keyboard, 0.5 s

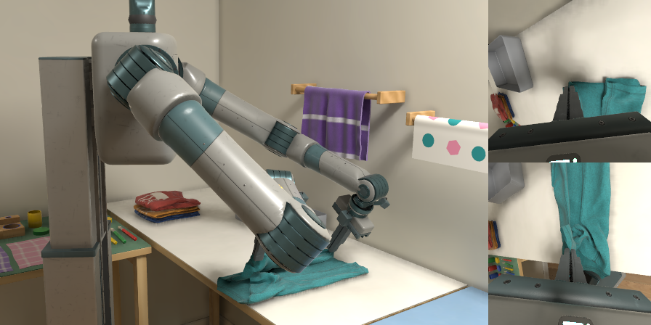R 40 531 1371, -15 86 49, 26 51 -82, 3. L 274 586 1583, -32 83 46, 46 56 -69, 2. Base. Camera 631, 0 20 98, 100 -1 0

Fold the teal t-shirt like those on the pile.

R> d10 f32 s16 i8 e4 j3 x2 L> d5 f11 s7 i8 j5 z3
